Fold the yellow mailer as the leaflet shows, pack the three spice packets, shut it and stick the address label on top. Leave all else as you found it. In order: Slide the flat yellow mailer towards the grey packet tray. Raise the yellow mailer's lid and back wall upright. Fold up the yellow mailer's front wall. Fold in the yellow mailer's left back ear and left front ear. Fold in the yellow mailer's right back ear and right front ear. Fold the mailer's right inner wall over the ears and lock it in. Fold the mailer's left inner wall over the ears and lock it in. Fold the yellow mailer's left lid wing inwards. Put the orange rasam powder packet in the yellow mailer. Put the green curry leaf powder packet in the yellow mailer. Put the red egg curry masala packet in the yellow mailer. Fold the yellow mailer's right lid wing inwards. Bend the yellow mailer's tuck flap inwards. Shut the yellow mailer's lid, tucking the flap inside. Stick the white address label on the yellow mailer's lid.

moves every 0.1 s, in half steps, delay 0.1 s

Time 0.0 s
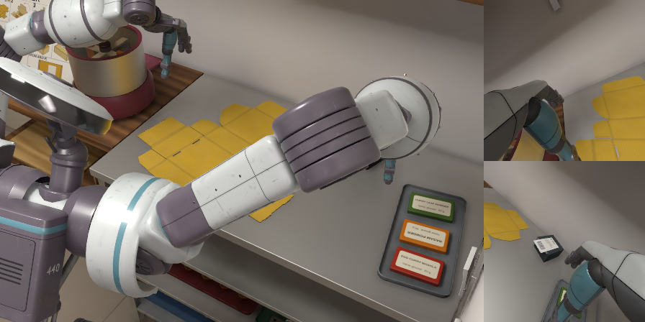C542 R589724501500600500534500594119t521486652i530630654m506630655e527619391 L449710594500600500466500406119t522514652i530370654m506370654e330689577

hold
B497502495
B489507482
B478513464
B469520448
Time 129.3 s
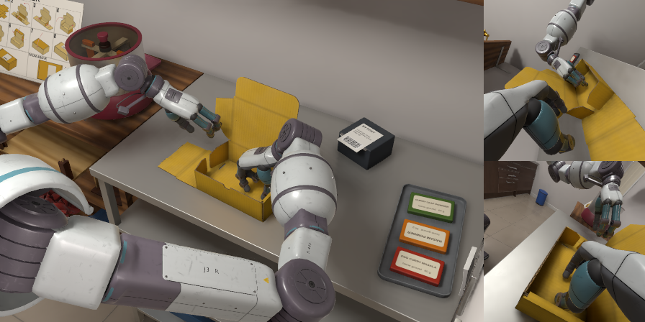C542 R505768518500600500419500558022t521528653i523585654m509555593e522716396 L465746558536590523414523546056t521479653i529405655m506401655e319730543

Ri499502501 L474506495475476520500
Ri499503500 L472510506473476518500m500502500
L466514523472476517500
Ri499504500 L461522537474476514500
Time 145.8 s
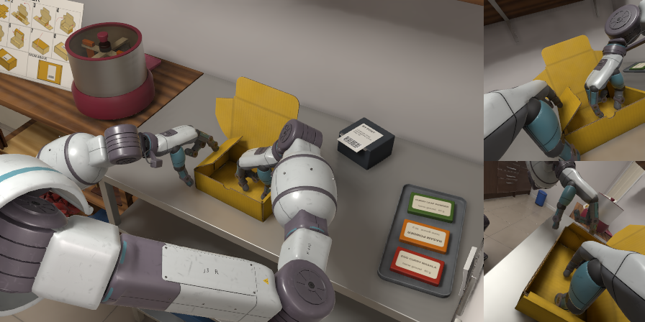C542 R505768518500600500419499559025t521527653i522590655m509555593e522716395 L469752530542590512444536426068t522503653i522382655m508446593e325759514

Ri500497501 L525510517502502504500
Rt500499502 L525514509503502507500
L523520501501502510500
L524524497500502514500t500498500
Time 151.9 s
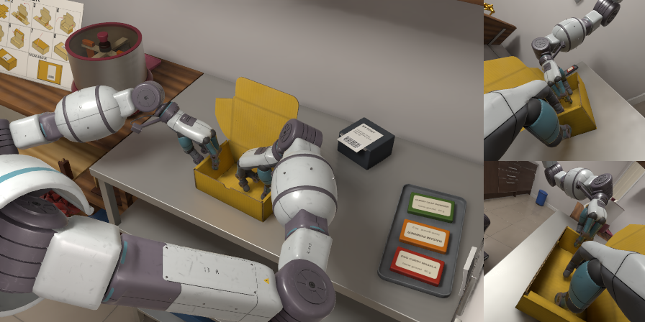C542 R505768518500600500419500558023t522528653i522588654m509555593e522716396 L473760538530595488412533536003t522457652i523423655m509445582e327738538

hold
Lt503481493i505526490m500499499
Lt503480492i505527489m500499499
hold
Lt502479492i504529488m500500499
Ri499501501 Lt502478492i504530488m500500498
L502502504501500503500
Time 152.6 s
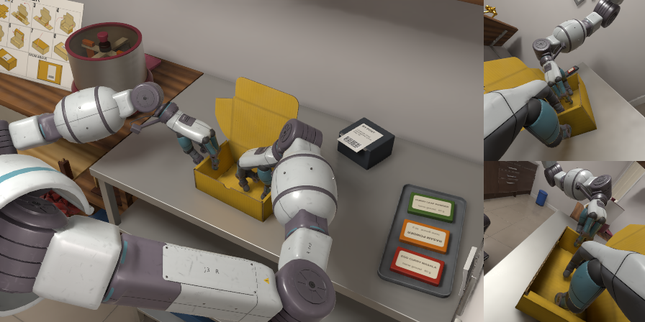C542 R505768518500600500419500558023t522528653i522588654m509555593e522716396 L473761538531594487413534536003t522457651i525423655m509444580e327738537

L506502502507500519500
L512506501513500538500
L514514500518500545500
Ri499502500 L514524497518500545500t504476491i505528488
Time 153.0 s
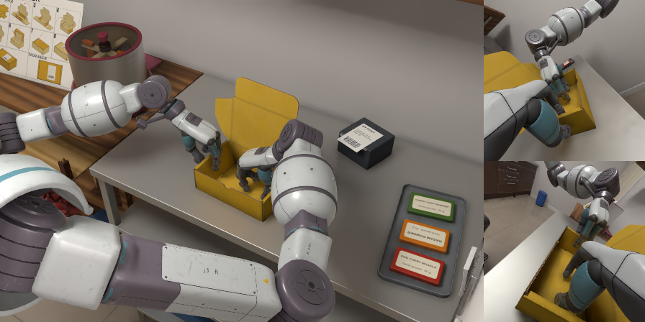C542 R505767518499600500419499558023t522528653i522587655m509555593e522716395 L474760537515599494409517538003t522458652i524425654m509444579e332734541

L513538499517498543500
Ri499502500 L510552499513498538500t504473490i504525490
Rt501496501 L506560502511500531500
Ri499502500 L502568504506500523500e531496501
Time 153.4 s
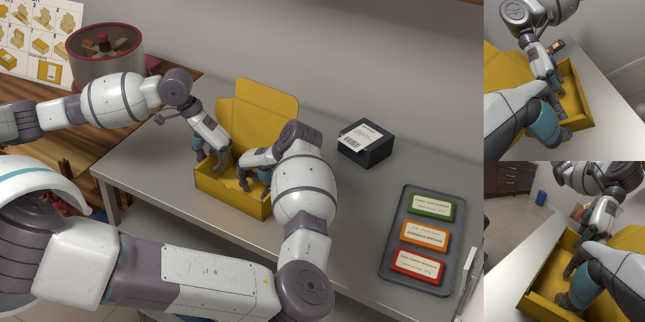C542 R505767517500600501419499558023t521528653i522588655m509555593e522716396 L475761537491599505408490537007t521463653i524429652m509444579e347727546

L500570507503498517500
L496562509503498514500
Rt503496501 L495548511
L496532509t506468489
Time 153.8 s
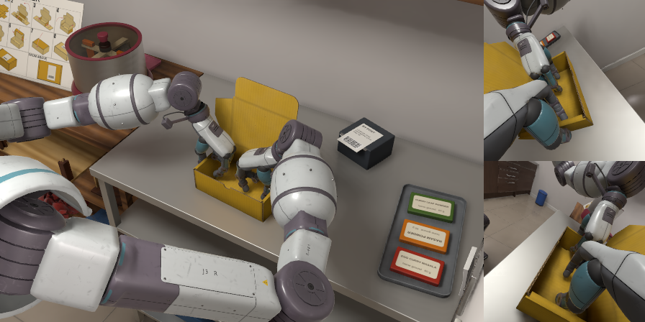C542 R505767517500600501419500558023t520528653i522589655m509555593e522716395 L476765536483598508409482537007t518465653i525430652m509444578e352725546

L493520510499500504500
Rt503496501 L493510510497500501500
L493506510494498494500
Rt503496501 L492504512492498490500
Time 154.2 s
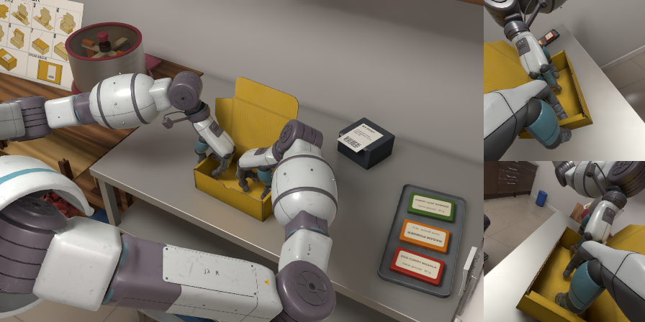C542 R505768517499600500419499558023t521528653i522589655m509555593e522716395 L475765536484598508409482537006t519463653i525431652m509442578e351725547

L492502512492498490500
L492502512492498490500
hold
Ri499499500
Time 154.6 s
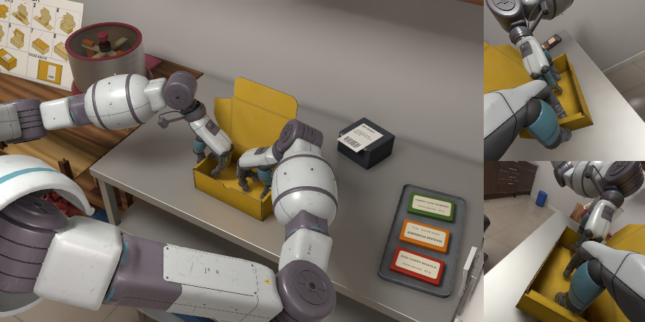C542 R505768518499600500419499558023t522529653i522590655m509555593e522716396 L475764537488599506408487538006t519463653i525432652m509441579e348726546

Rt502495502i500499500 L496504509496498495500
hold
Ri500498500
hold
Rt502493501 Lt504477493i502514494m500502500
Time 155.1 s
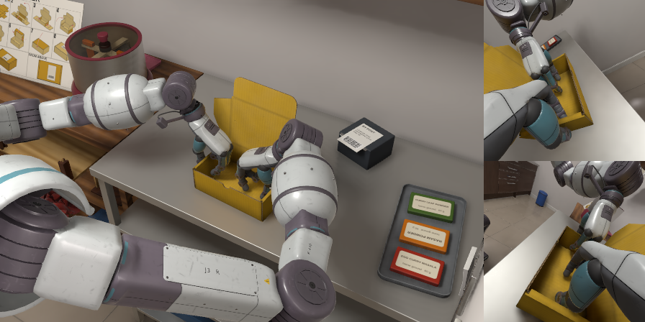C542 R505767518500600500419499558022t522530653i522590655m509555593e522716396 L475764537489599506409487538006t519463653i525432652m509441579e348726546

Ri500497499 L497504508496496499500t501492498i501505498m500501500
Rt502492501i500496499 L497500508498496503500t500501500i500499500m500500501
L496496509499498504500
Ri500497500 L495492511500498507500t500501500
Rt501493502 L495496511500498507500t500502500i500502499
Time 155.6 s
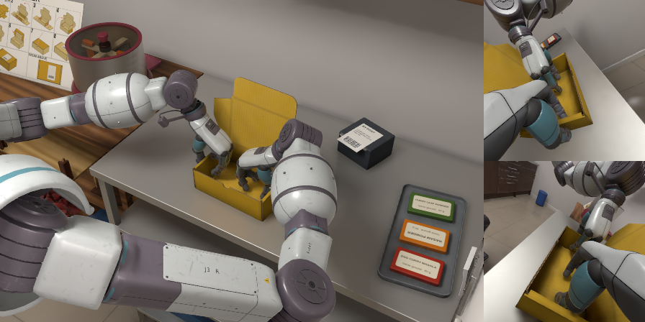C542 R505768518500600500419500558023t522529653i522589654m509555593e522716396 L474764537485599507409484538009t518464653i525428653m509440580e349725547

L496500509500498507500i500503499m500501501
L499502509501498506500t501501500i501505498
Ri500497500 Li501508498
Rt500492502 Li501509497
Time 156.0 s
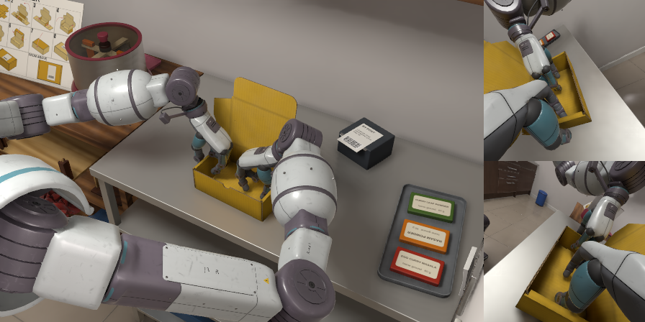C542 R505768518500600500419500558022t522529653i522589655m509555593e522716396 L473762537481598508409479537013t519465653i524423654m509441581e351723548

L500504507500500500500i501510497
Lt502498500i499500500m500504512
Rt500491501 Lt502495501i499497501
hold
Lt501496500
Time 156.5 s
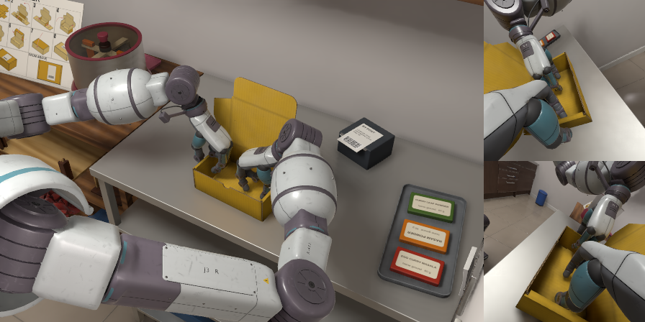C542 R505767518500600500419500558022t522529653i522588655m509555593e522716396 L473761537481598508409480537009t521463653i523421655m509446587e351723548

Lt501494500
Rt500491501 Lt500494500
hold
Ri500499500 Lt500496499i501505499
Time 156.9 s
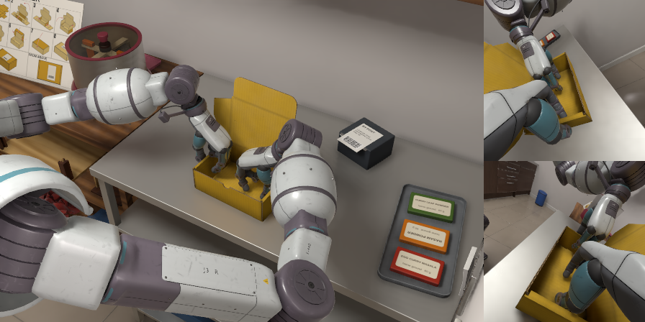C542 R505768518500600501419499559022t522528653i522587655m509555593e522716396 L473761538481598509409479537004t521457654i523421655m509446588e351723548

Lt502485494i503516495m500500502
Lt503475490i504526491m500500498
Lt504471488i505528489m500500497
Lm500500497
Ri499500500 Li504524490m500500497
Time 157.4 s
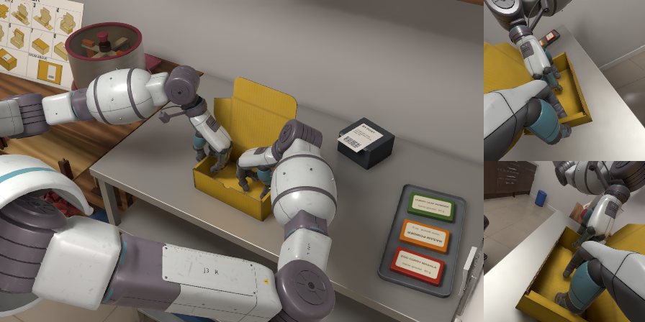C542 R505768518499600501419499559022t522528653i522587655m509555593e522716395 L473761538481598509409479537000t522455653i525427654m509445585e351723548

Rt500492502 Lt503472488i502521491m500500497
Li502519492m500500497
L503512507m500500497
Ri499501500 Lm500500497
